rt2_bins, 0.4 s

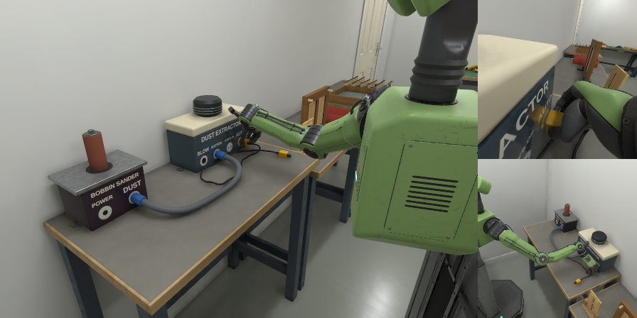R 529 -683 50, 41 -19 -89, -34 -94 5, 30, tips 15 25 124, 21 69 125, 4 70 125, -13 65 121. Base. Camera 195 516 556, 26 -86 -43, -96 -29 -1

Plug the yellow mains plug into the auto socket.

0 135 127 131 135 122 125 216 130 139 118 128 120 123 129 122 125 128 126 128 128 128 128
